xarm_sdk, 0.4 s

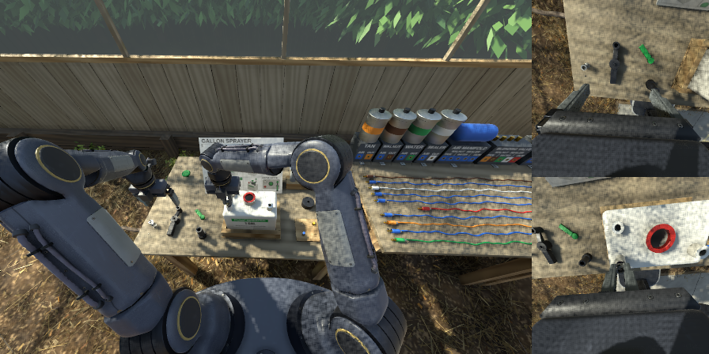R 430 147 223, -1 0 -100, -3 -100 0, 12. L 439 417 195, 0 0 -100, 0 -100 0, 110. Base. Head 0 49. Camera 51 2 797, 66 0 -75, 0 -100 0
right.set_servo_cartesian([429.8, 147.5, 223.0, 180.0, 0.5, -1.8])
right.set_gripper_position(95)
left.set_servo_cartesian([439.1, 416.6, 195.1, 179.9, 0.1, 0.0])
left.set_gripper_position(850)
base.move(0.0, 0.0, 0.0)
head.move(0.0, 48.8)

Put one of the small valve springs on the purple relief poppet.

right.set_servo_cartesian([428.5, 147.6, 214.4, 180.0, 0.6, -1.8])
right.set_gripper_position(67)
left.set_servo_cartesian([439.3, 416.5, 195.1, 179.8, 0.1, 0.0])
base.move(-0.1, 0.1, 0.0)
